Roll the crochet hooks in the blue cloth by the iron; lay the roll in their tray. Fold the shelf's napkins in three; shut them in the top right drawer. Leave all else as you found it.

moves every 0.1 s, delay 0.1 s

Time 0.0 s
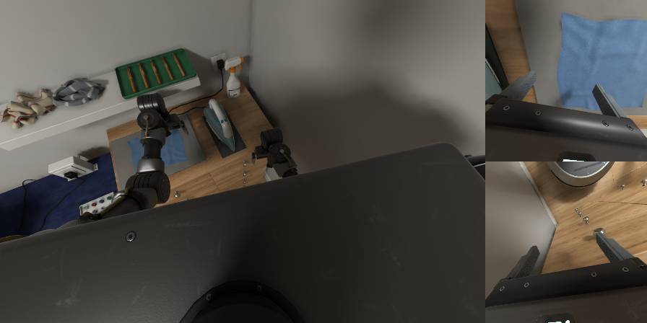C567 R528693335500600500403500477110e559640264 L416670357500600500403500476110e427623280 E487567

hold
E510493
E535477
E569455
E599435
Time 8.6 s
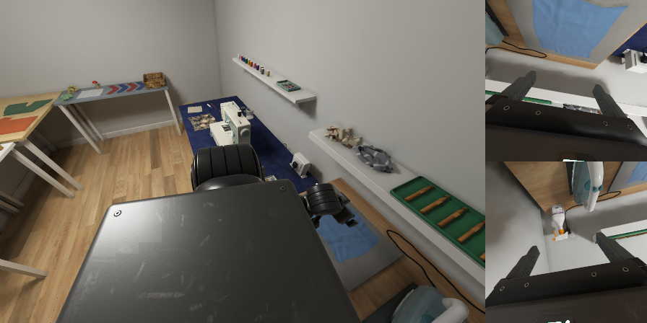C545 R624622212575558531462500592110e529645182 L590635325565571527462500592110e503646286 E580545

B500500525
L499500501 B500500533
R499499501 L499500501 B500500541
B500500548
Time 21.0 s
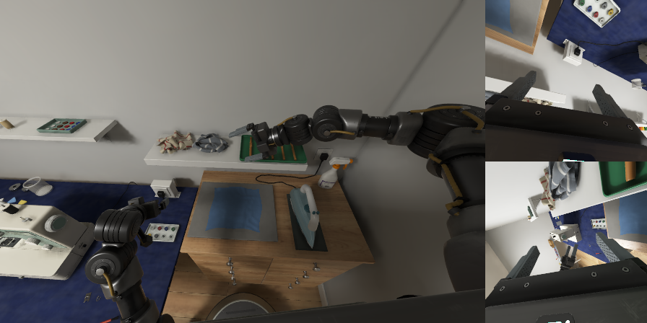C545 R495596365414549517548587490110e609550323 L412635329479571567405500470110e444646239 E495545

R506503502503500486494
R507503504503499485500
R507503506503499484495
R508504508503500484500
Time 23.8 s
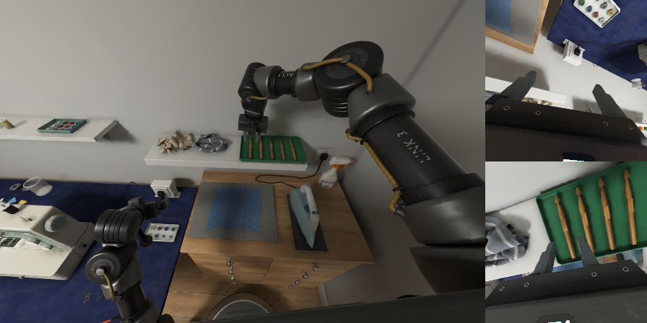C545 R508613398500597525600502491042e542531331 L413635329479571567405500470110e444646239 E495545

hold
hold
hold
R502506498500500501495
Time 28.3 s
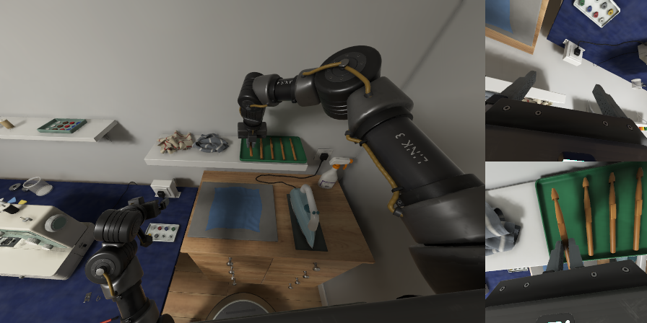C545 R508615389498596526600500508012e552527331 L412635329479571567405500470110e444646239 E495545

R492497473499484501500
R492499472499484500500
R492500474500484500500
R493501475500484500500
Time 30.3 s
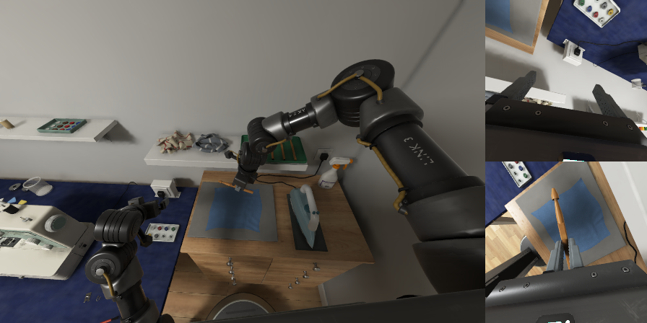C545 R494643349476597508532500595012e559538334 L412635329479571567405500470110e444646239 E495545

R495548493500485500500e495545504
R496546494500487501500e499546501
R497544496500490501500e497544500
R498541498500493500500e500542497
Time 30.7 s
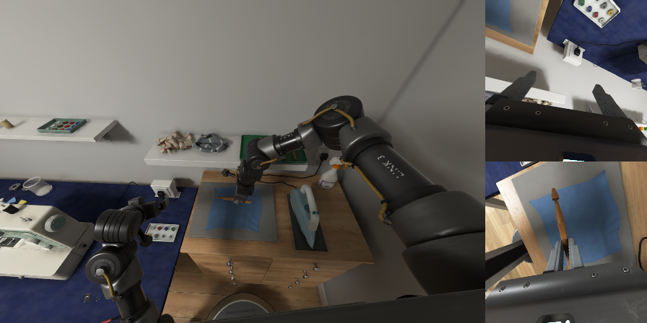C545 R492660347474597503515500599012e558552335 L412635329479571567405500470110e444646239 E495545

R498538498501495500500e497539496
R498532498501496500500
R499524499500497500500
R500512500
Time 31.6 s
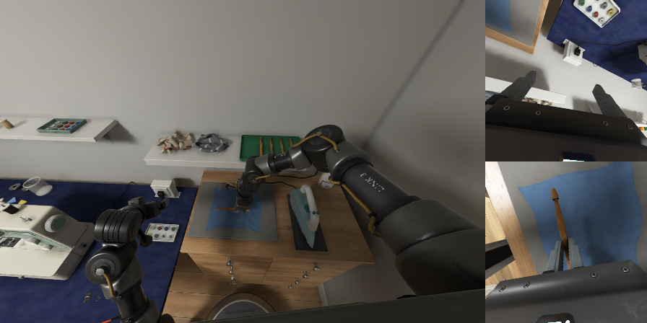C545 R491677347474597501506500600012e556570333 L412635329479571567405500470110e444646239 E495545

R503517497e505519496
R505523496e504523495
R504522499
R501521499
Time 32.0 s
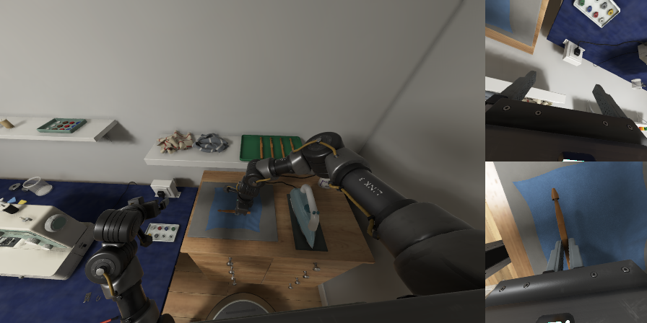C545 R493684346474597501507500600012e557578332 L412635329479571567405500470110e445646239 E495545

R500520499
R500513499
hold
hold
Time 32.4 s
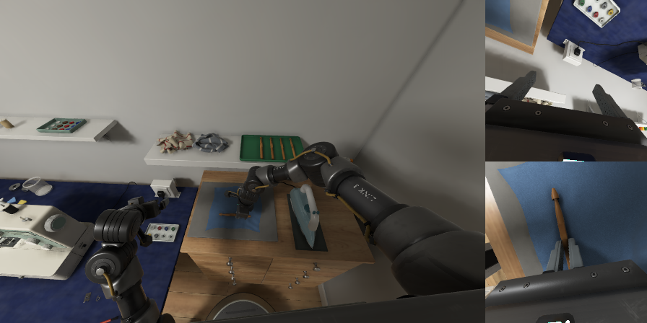C545 R493690345474597501507501600012e555582330 L413635329479571567405500470110e445646239 E495545

hold
R500501501500500500509
hold
hold
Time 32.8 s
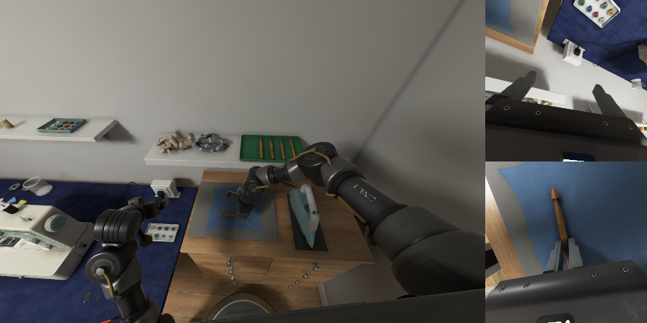C545 R493690346474597501507500600012e555582330 L412635329479571567405500470110e444646240 E495545

hold
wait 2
R500487500
R500474500500500500504
R500466501
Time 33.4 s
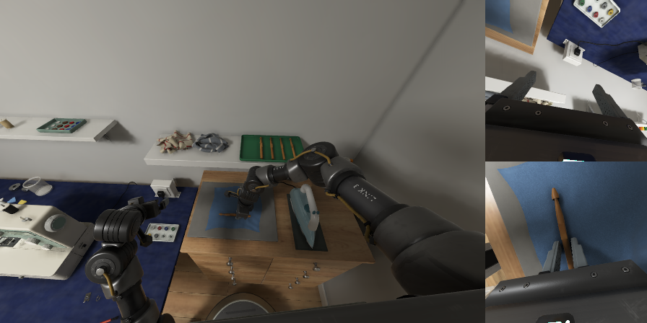C545 R493689345474597501507500600021e556581331 L412635329479571567405500470110e445646239 E495545

R500469499
R499480500
R500493500
hold
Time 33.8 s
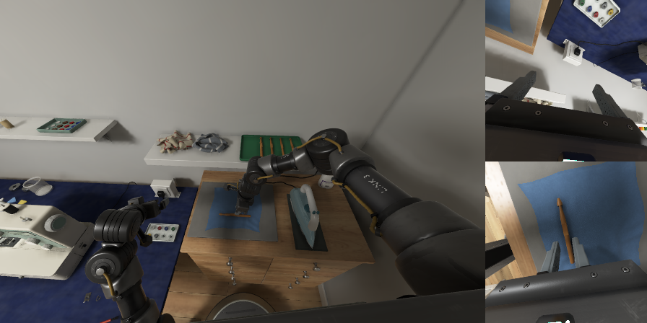C545 R493677346474597502507500600025e559572333 L412635329479571567405500470110e444646240 E495545

hold
hold
hold
R500490500500502500500
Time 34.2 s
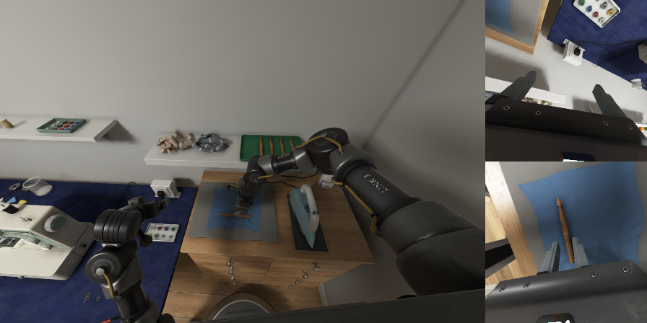C545 R493677346474597501507500600025e559572333 L412635329479571567405500470110e444646239 E495545

R500479501500503500505
R502468502501505500500
R503463502500506500508
R504460503500507500500
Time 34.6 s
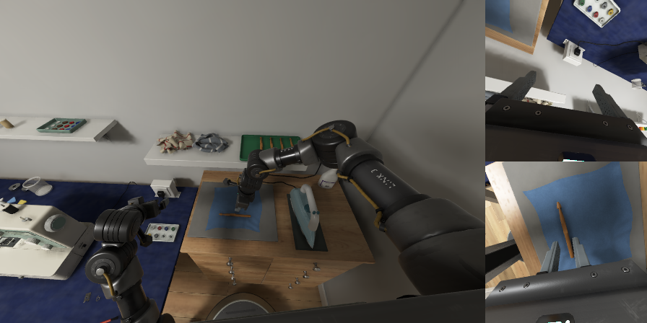C545 R493665346474597504513500599033e562564335 L412635329479571567405500470110e445646239 E495545

R505461504500508500500
R506462504500511500500
R508463505500513500500
R511463506500515500500e512472500
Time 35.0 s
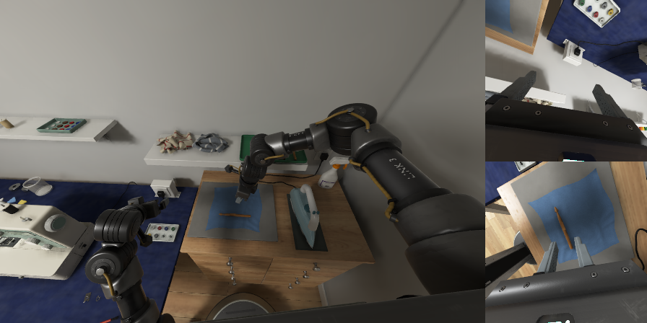C545 R496649348475596508528500596033e568554335 L412635329479571567405500470110e445646239 E495545

R514464507499515500500
R516465507499516500500
R517468507500516500500
R516469509500515499500
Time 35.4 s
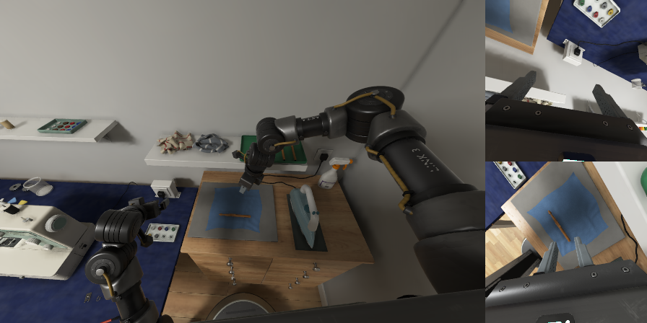C545 R502637351477596512547500588033e572546335 L412635329479571567405500470110e444646239 E495545

R515472511500515499500
R513477511500516500500
R511481511500516500500
R510484513500515500500
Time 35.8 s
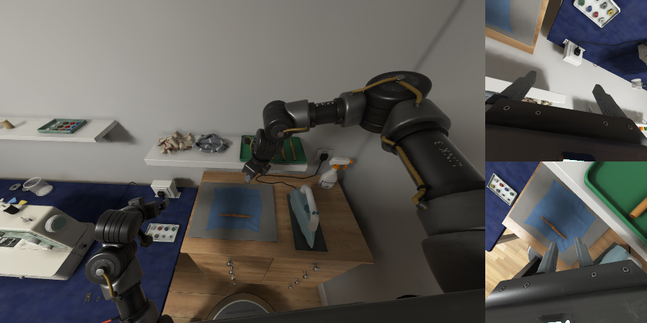C545 R508625356481596518568500573033e578537333 L412635329479571567405500470110e444646239 E495545

R509485516500515500500
R508485519500516500500
R508486521500516500500
R507488522500516500500
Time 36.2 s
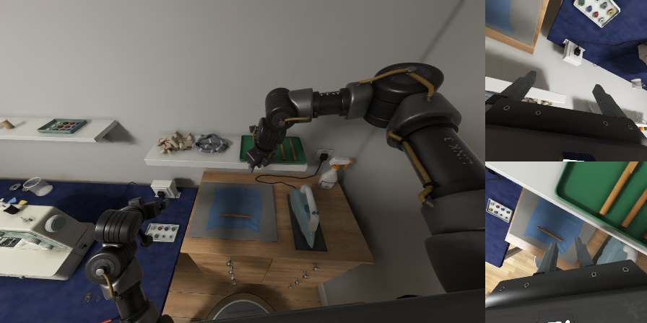C545 R511619362484596521581500558033e578534333 L412635329479571567405500470110e444646239 E495545

R507489522500515499500
R507491523500515499500
R508493524500516500500
R508495525500516500500
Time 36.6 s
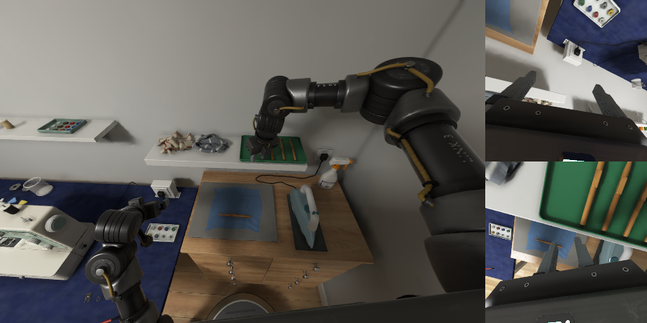C545 R515615373491597524593500536033e575532333 L413635329479571567405500470110e444646239 E495545

R509497526500516500500
R509501529500516500500
R510504532501515500500
R509506532501515500500
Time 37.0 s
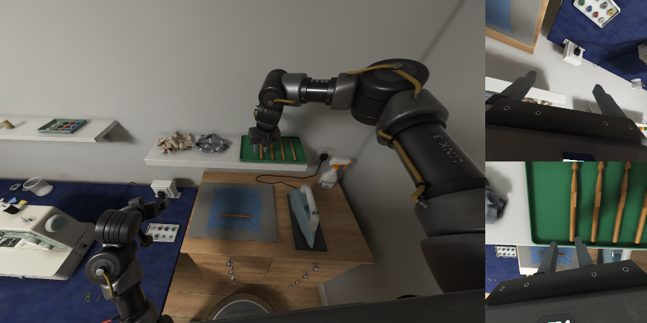C545 R519615385496597525599500514033e569534334 L412635329479571567405500470110e444646239 E495545

R509509530500515500500
R506513523500513499500
R504517517501510499500
R502521509501505500500
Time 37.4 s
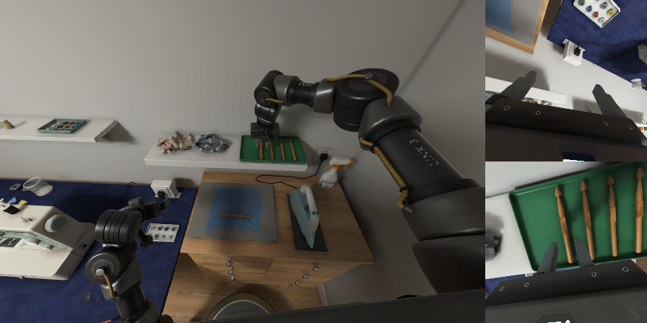C545 R522620395502597525600500495033e561539334 L412635329479571567405500470110e444646239 E495545

R501521505
R501514502
hold
hold
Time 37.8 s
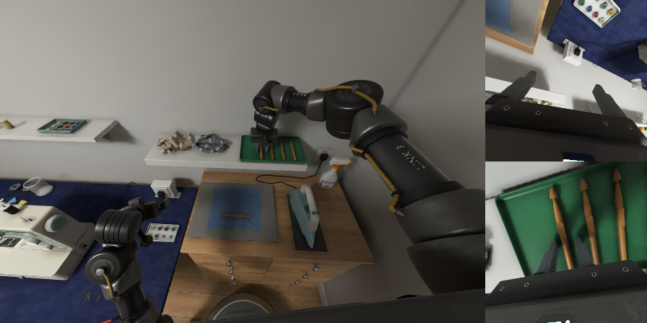C545 R522626396501597526600500494033e560543335 L412635329479571567405500470110e444646239 E495545

hold
hold
hold
R500500500500500500496
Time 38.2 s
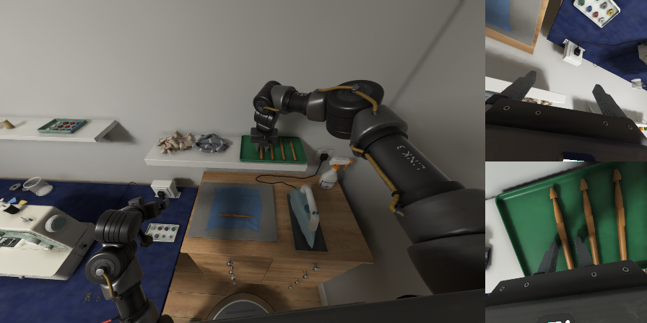C545 R522626397501597526600500494033e560543335 L413635329479571567405500470110e444646239 E495545

hold
R500500500500500500496
hold
R500500499500500500496
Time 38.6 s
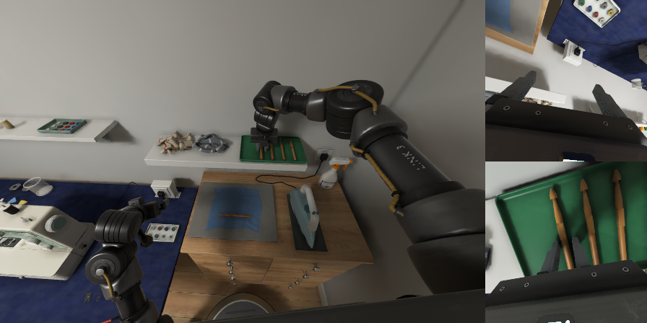C545 R522626397501597526600500494025e560543335 L412635329479571567405500470110e444646239 E495545

hold
R500500500500500500496
hold
R500500500500500500496
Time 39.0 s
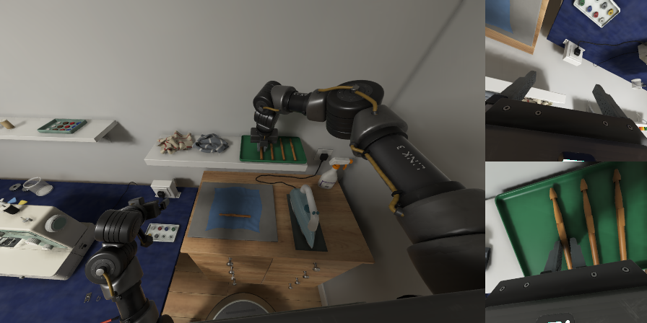C545 R522626397501597526600500494017e560543335 L412635329479571567405500470110e444646239 E495545

hold
R500500500500500500497
hold
R500500500500500500497
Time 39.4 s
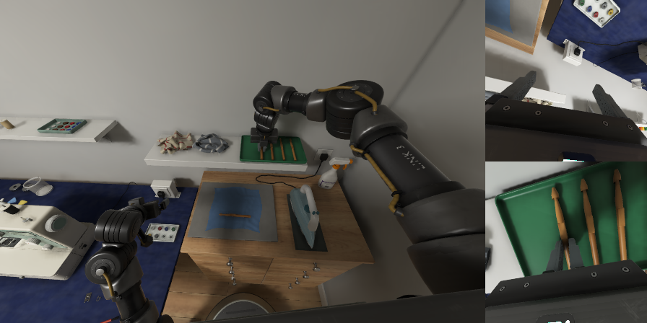C545 R522626397501597526600500494012e560543335 L412635329479571567405500470110e444646239 E495545

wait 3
R500488498
R499478495
R498476491500497500500e507479497
R497481486500494500500
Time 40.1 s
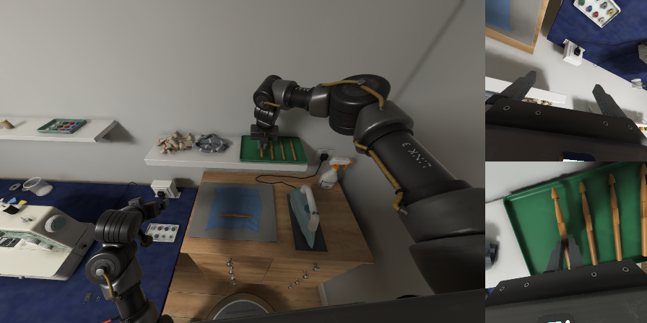C545 R521619395501597526600500495012e562538334 L412635329479571567405500470110e444646239 E495545

R494487480500489500500
R490493475500486500500
R486497472499485500500
R484498471499484500500
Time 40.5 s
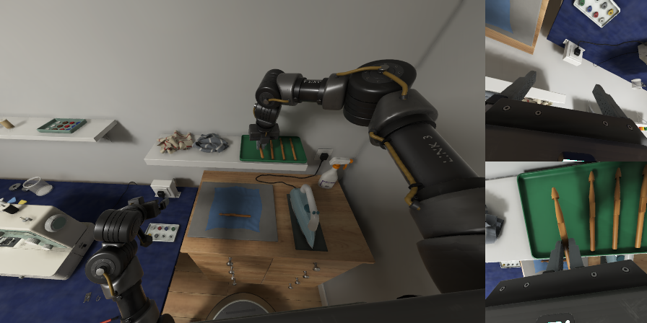C545 R517615385496597526599500513012e568533333 L412635329479571567405500470110e444646239 E495545

R485499472500484500500
R487499474500484500500
R489501476500484500500
R490503476499484500500
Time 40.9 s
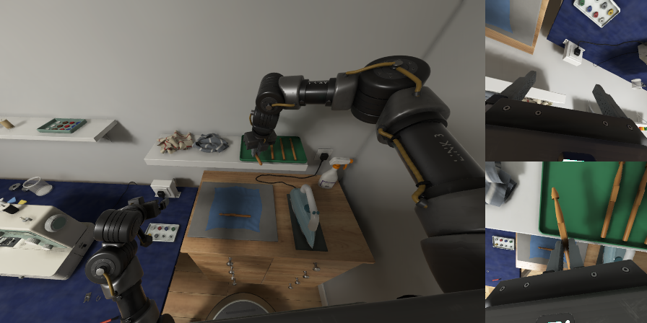C545 R512615374491596525593500536012e571532333 L413635329479571567405500470110e445646239 E495545

R491506476499485500500
R492507477500485500500
R492508478500484500500
R491509479500484500500
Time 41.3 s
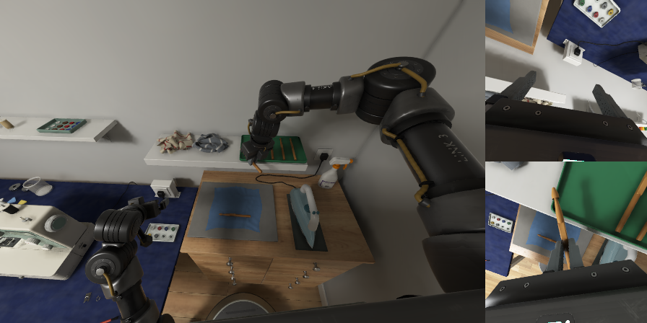C545 R508618364486597522583499556012e574533333 L412635329479571567405500470110e444646239 E495545

R492511480499484500500
R492513482499484501500
R492514485500485501500
R492515488500485500500
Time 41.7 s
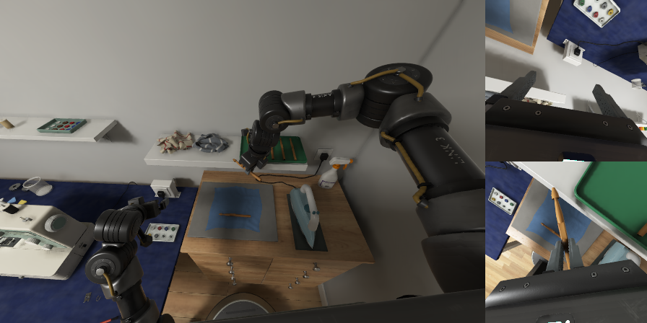C545 R505623357481597518568500573012e574536333 L412635329479571567405500470110e444646239 E495545

R492515491500484500500
R491518494500484500500
R490524496500484500500e492513503
R489530497500485500500
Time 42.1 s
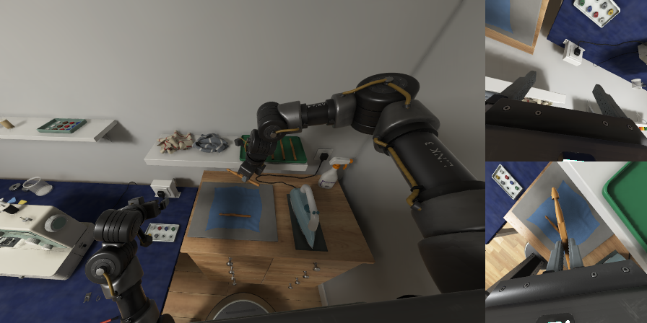C545 R501631354478597513549500587012e572541334 L412635329479571567405500470110e444646239 E495545

R488536498500485500500
R488541498500484500500
R489544499500484500500
R491545498500485501500
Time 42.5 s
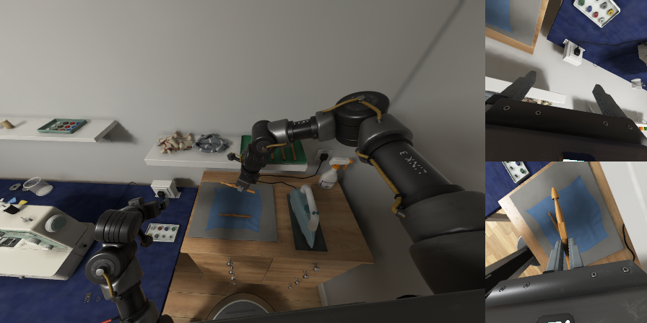C545 R496648353476597507528500596012e566552335 L412635329479571567405500470110e444646239 E495545

R493544498500487501500
R496542498500489500500
R497541498500492500500
R498541498501495500500
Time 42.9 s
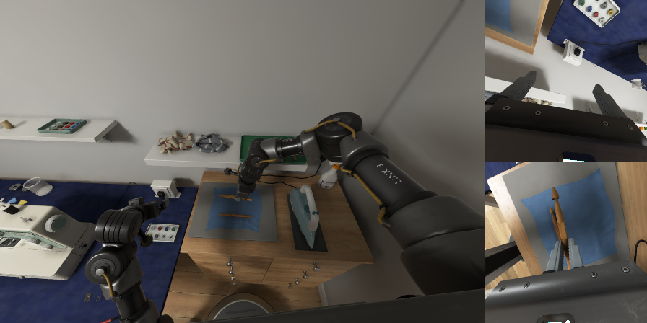C545 R494666352475597502512501599012e561565335 L412635329479571567405500470110e444646239 E495545

R499540499501497500500
R499538499500497500500
R500531499
R500523499501498501500
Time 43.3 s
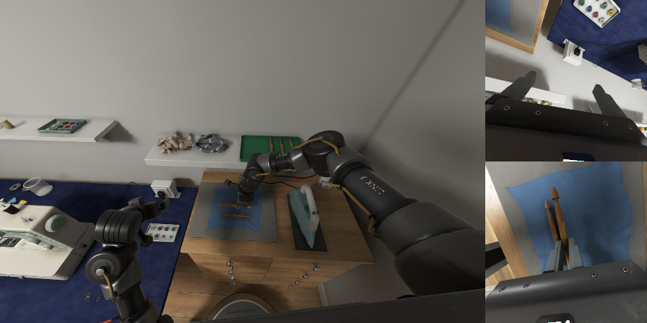C545 R493681352475597501508501600012e557574333 L412635329479571567405500470110e444646239 E495545

R500512500
R500504500500500500500
hold
hold
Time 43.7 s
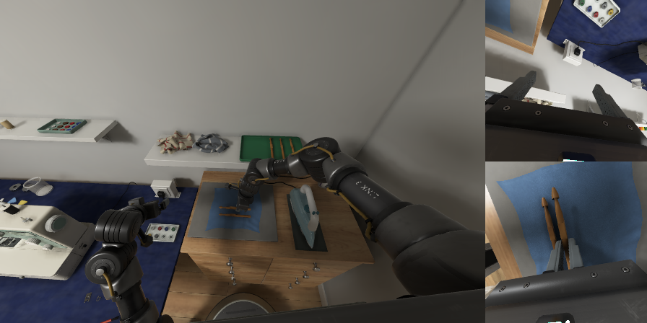C545 R493685352474597501507500600012e556579331 L412635329479571567405500470110e444646239 E495545

hold
R500506500
R500512500
R500515499
R500513500
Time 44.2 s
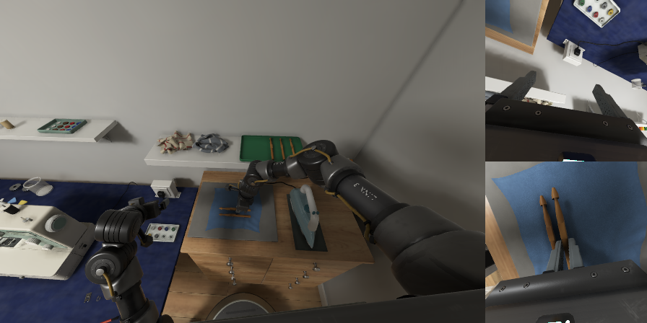C545 R493688352474597501507500600012e555581331 L412635329479571567405500470110e444646239 E495545

R500508500
hold
R500500500
hold
hold
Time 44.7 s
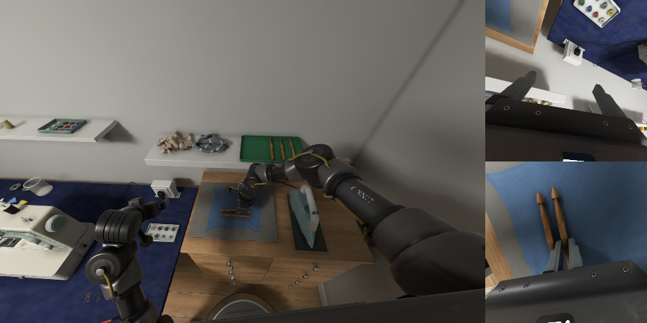C545 R493691352474597501507500600012e554583330 L412635329479571567405500470110e444646239 E495545

R500500500500500500505
hold
hold
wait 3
R500486500
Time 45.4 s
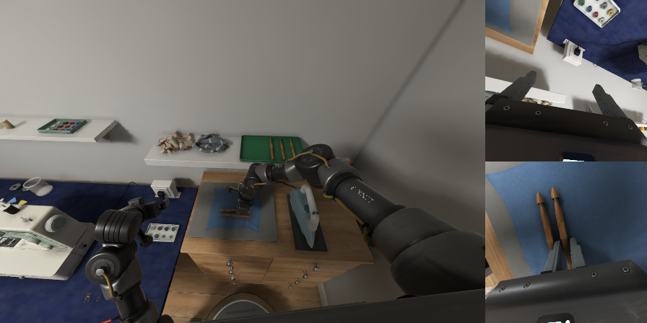C545 R493691352474597501507500600017e554583330 L412635329479571567405500470110e444646239 E495545

R500471500
R500464501
R501467499e508473508
R501479500
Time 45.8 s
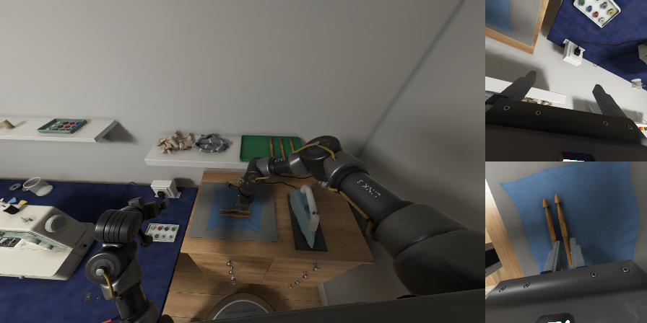C545 R493680352474597502507500600017e558573333 L412635329479571567405500470110e444646239 E495545

R500492500
hold
hold
hold
